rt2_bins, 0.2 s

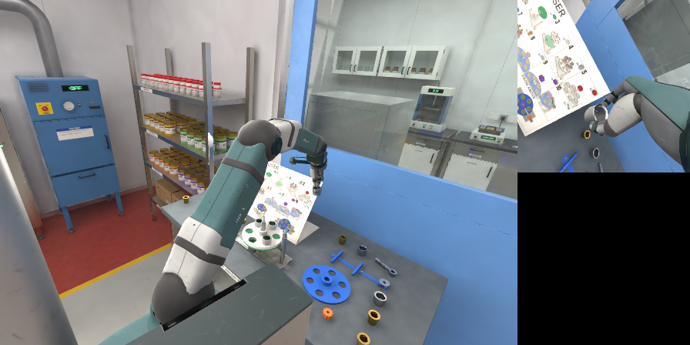R 270 -659 276, -12 -7 -99, 46 -89 1, 20, tips 15 22 125, 15 69 125, 6 44 63. Base. Camera -281 113 729, 71 -58 -40, -62 -78 5

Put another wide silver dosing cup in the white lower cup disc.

0 139 173 124 128 129 138 243 128 128 128 128 128 128 128 128 128 128 128 128
